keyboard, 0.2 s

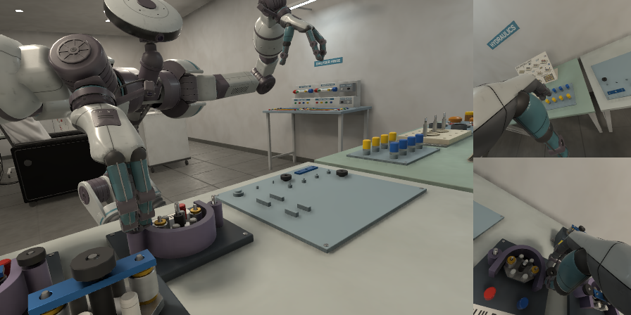R -169 166 393, 1 100 0, 49 0 -87, 19, tips 21 38 153, 34 77 154, 9 78 154. L 247 -106 1103, 0 100 0, -83 0 55, 119, tips 22 14 152, 30 -130 154, 6 -130 154. Camera 241, -2 23 97, 100 7 0

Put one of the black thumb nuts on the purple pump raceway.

R> thumb -3 -18 5 index 2 7 2 middle 0 9 3
